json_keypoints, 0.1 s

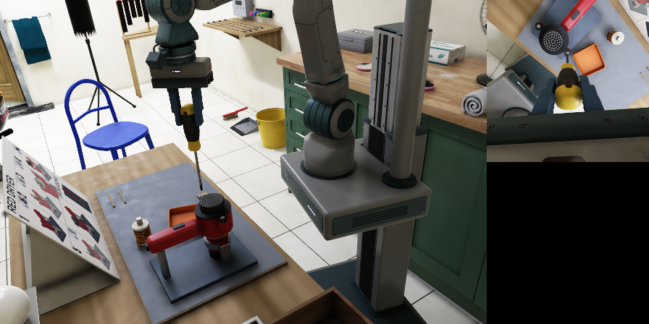R 458 184 347, 1 -1 -100, 89 -45 1, 32. Base. Camera 514 949 647, -18 -86 -48, -96 25 -9
{"arm": {"points": [457.1, 184.6, 467.3, 434.6, 195.6, 347.1, 481.0, 172.1, 347.5]}, "base": [0.0, 0.0, 0.000]}

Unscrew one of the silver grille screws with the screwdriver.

{"arm": {"points": [456.5, 183.8, 461.7, 438.3, 192.6, 341.5, 476.4, 173.4, 341.9]}}
